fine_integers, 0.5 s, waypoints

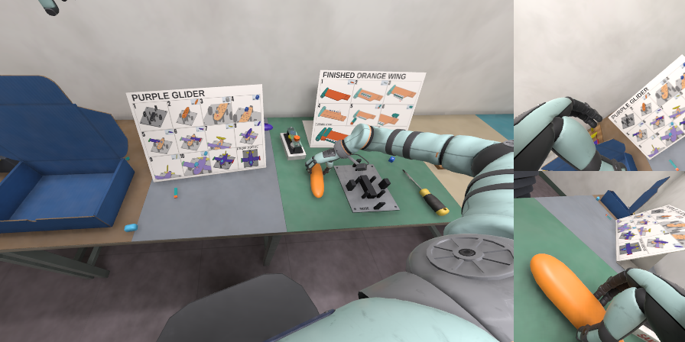R 450 -401 825, 0 0 -100, 43 90 0, 39, tips 12 10 105, 17 62 105, 3 61 105. L 496 99 1320, 0 0 -100, -100 0 0, 63, tips 13 -1 104, 18 -77 105, 3 -77 105. Base. Head -19 46. Camera 126 -28 1375, 57 -23 -79, -33 -94 4
45018,-40117,82487,6996,30585,59,3887,1218,994,10463,1725,6179,10521,310,6103,10509,49576,9921,131982,-22218,22193,78,6309,1266,-144,10438,1763,-7711,10537,348,-7716,10533,0,0,0,-3347,8048

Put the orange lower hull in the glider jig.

44943,-39523,89720,7530,30982,1105,2468,1356,3109,10149,1679,4860,10236,345,5415,10324,49547,9971,132072,-22232,22208,4,6331,1279,-116,10434,1758,-7733,10534,352,-7718,10530,1,-1,0,-3347,8045
